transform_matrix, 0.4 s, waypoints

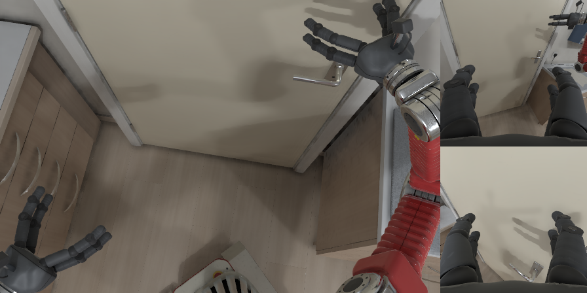R 447 -525 1324, 96 -18 -22, -18 -98 4, 126, tips 18 -74 147, 18 74 147, -18 74 147, -18 -74 147. L 461 84 1194, 38 -91 -16, -90 -40 15, 126, tips 18 74 147, 18 -74 147, -18 -74 147, -18 74 147. Camera 222 -80 1915, 25 -18 -95, -58 -81 1
right matrix: 0.227 -0.177 0.958 0.447 -0.003 -0.984 -0.180 -0.525 0.974 0.038 -0.224 1.324; gripper: 0.126; thumb: 0.018 -0.074 0.147; index: 0.018 0.074 0.147; middle: -0.018 0.074 0.147; ring: -0.018 -0.074 0.147
left matrix: 0.205 -0.903 0.377 0.461 -0.091 -0.401 -0.911 0.084 0.975 0.152 -0.164 1.194; gripper: 0.126; thumb: 0.018 0.074 0.147; index: 0.018 -0.074 0.147; middle: -0.018 -0.074 0.147; ring: -0.018 0.074 0.147

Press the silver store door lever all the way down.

right matrix: 0.226 -0.177 0.958 0.447 -0.003 -0.984 -0.181 -0.525 0.974 0.038 -0.223 1.323
left matrix: 0.204 -0.903 0.378 0.461 -0.091 -0.402 -0.911 0.084 0.975 0.151 -0.164 1.271
